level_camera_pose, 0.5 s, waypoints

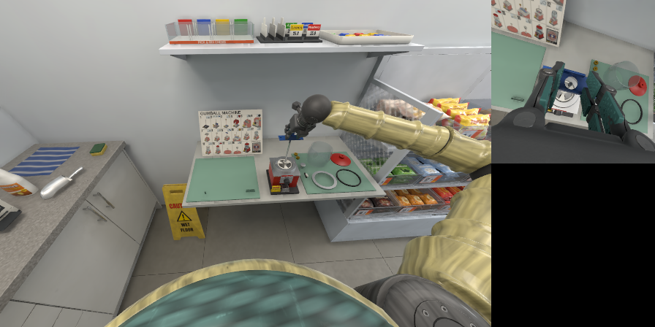R 212 415 628, -3 79 62, 100 0 5, 39. Base. Head -14 44. Camera 761, 0 70 72, 100 0 0
R553604407497579562600500505039 B500500500 E500500

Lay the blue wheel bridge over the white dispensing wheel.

R553631407498579561600500504028
